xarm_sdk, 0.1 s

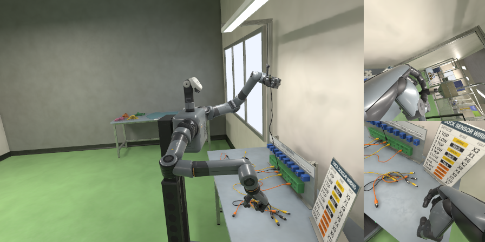R 422 -449 194, -38 17 -91, 89 34 -30, 12, tips 17 26 108, 26 66 109, 6 44 75, -13 41 67. L 551 27 746, -42 -90 9, -85 42 33, 1, tips 17 -32 107, 25 -55 109, 6 -45 64, -14 -43 57. Base. Camera 404 -1437 849, -27 94 -22, 96 26 -9
right.set_servo_cartesian([421.7, -448.6, 194.0, -161.6, -16.2, 105.7])
right.set_gripper_position(106)
right.move_thumb(17.4, 26.4, 107.7)
right.move_index(25.7, 66.0, 109.3)
right.move_middle(5.6, 43.9, 74.9)
right.move_ring(-13.1, 40.5, 67.0)
left.set_servo_cartesian([550.9, 26.8, 745.6, 74.0, -70.2, -9.6])
left.set_gripper_position(11)
left.move_thumb(17.1, -32.4, 107.4)
left.move_index(24.7, -55.3, 109.1)
left.move_middle(5.6, -44.9, 63.6)
left.move_ring(-13.5, -42.6, 56.5)
base.move(0.0, 0.0, 0.0)

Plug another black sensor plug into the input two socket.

right.set_servo_cartesian([420.2, -451.1, 193.7, -161.7, -16.4, 105.7])
right.set_gripper_position(107)
right.move_thumb(16.9, 25.7, 107.2)
right.move_index(25.8, 65.9, 109.4)
right.move_middle(5.6, 43.4, 74.5)
right.move_ring(-13.2, 40.6, 67.0)
left.set_servo_cartesian([550.1, 23.6, 746.7, 74.3, -70.2, -9.8])
left.set_gripper_position(0)
left.move_thumb(19.1, -40.4, 104.5)
left.move_index(23.7, -49.1, 105.2)
left.move_middle(5.6, -44.9, 63.5)
left.move_ring(-13.4, -42.6, 56.4)
base.move(0.0, 0.0, -0.2)
